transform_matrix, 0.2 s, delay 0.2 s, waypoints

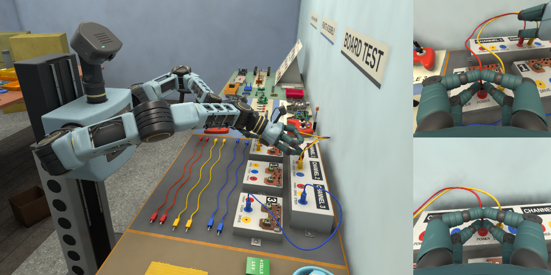R 718 46 118, 91 -5 -40, -7 -100 -2, 0, tips 19 -4 109, 19 8 109, -19 7 130, -19 -7 129. L 583 207 87, 90 -17 -40, -18 -98 0, 0, tips 19 4 109, 19 -8 109, -19 -8 131, -19 9 131. Base. Camera 612 -814 539, -21 88 -43, 97 22 -1
right matrix: 0.402 -0.068 0.913 0.718 -0.048 -0.997 -0.053 0.046 0.914 -0.022 -0.404 0.118; gripper: 0.000; thumb: 0.019 -0.004 0.109; index: 0.019 0.008 0.109; middle: -0.019 0.007 0.130; ring: -0.019 -0.007 0.129
left matrix: 0.395 -0.183 0.900 0.583 -0.071 -0.983 -0.169 0.207 0.916 0.003 -0.401 0.087; gripper: 0.000; thumb: 0.019 0.004 0.109; index: 0.019 -0.008 0.109; middle: -0.019 -0.008 0.131; ring: -0.019 0.009 0.131
base: 0.000 0.000 0.000

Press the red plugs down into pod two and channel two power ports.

right matrix: 0.407 -0.059 0.912 0.720 -0.037 -0.998 -0.048 0.046 0.913 -0.014 -0.408 0.101; thumb: 0.019 -0.003 0.108; index: 0.019 0.005 0.107; middle: -0.019 -0.003 0.126; ring: -0.019 -0.002 0.128
left matrix: 0.408 -0.191 0.893 0.584 -0.074 -0.982 -0.176 0.206 0.910 0.006 -0.414 0.070; thumb: 0.019 0.003 0.108; index: 0.019 -0.005 0.108; middle: -0.019 0.003 0.126; ring: -0.019 -0.002 0.126
base: 0.000 0.001 0.000
